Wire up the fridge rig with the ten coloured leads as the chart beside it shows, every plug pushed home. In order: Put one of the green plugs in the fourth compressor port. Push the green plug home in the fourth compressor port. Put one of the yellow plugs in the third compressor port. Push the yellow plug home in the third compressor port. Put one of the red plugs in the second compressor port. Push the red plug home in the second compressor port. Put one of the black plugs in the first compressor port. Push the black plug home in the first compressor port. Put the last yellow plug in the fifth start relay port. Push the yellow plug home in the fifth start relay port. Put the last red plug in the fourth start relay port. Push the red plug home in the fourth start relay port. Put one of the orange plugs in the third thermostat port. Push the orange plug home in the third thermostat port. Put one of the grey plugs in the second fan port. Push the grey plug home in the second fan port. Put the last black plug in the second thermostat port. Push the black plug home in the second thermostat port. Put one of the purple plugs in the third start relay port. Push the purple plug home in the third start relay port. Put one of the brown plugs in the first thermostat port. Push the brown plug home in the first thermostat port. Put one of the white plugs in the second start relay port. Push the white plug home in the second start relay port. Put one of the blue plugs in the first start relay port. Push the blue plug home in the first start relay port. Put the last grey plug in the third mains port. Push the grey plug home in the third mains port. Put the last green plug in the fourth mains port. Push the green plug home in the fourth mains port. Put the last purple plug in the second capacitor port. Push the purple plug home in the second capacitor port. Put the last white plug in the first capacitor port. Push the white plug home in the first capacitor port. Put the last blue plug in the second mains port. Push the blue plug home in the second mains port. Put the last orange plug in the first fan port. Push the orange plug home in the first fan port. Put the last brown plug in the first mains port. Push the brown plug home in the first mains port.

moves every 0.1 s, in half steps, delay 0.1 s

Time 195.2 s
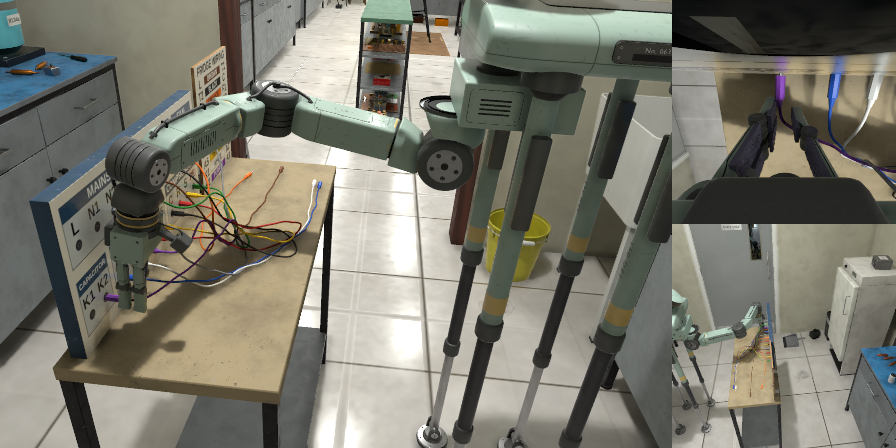C528 R422634439483599502509500600019e473575519

hold
hold
R482500504500508510500
R503496493
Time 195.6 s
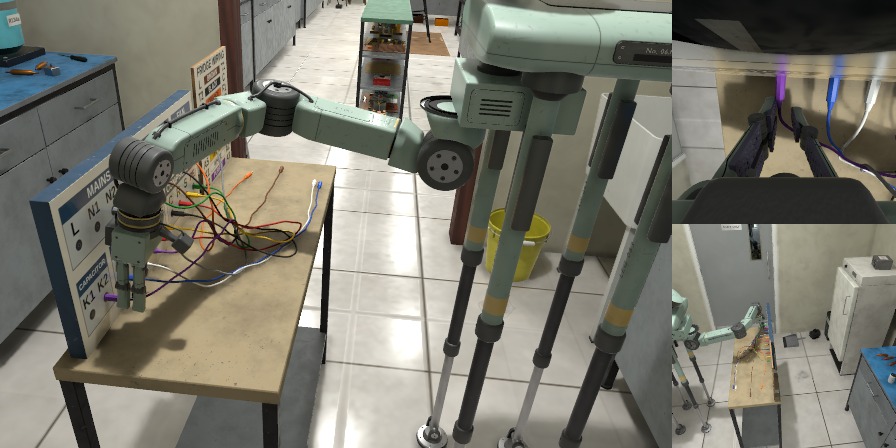C528 R422634439481598501507500600019e473575520

R515480493
R528460496e507470505
R538438506500506502500e511460512
R547422516500510500500e517450521
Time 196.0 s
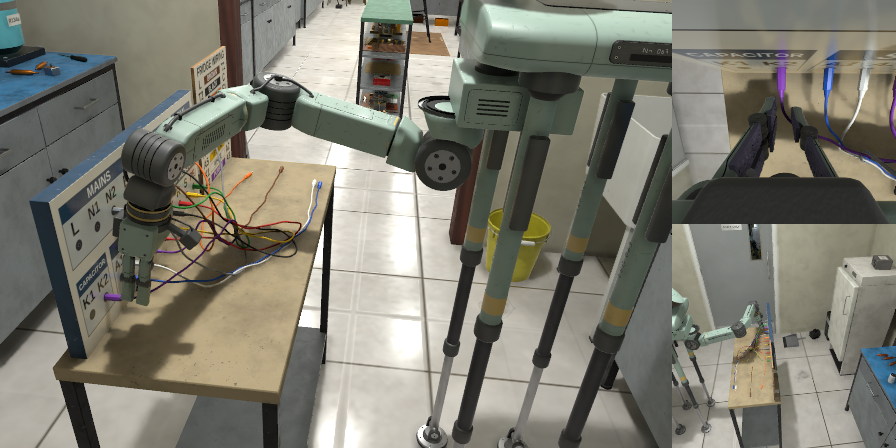C528 R426628439478597502511500599018e473572521

R548410531500514498500
R547400547500518498500
R547402564500522498500e534444552
R545410576500526498500
